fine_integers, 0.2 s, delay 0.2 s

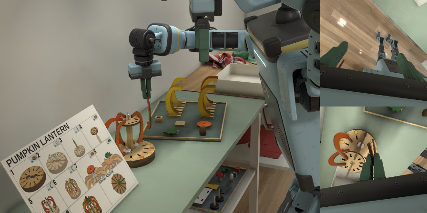R 480 -282 221, -1 -1 -100, -97 -26 1, 4. L 322 288 531, 0 0 -100, 0 -100 0, 110. Base. Camera 407 1362 812, 1 -93 -36, -100 0 -5
47977,-28167,22052,24790,-19083,-108,439,32248,28760,53076,-31395,16,-42,11000,0,0,0

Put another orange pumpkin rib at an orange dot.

50820,-19631,18778,27228,-15497,-129,39,32254,28778,53071,-31403,15,-42,11000,-9,-13,-1
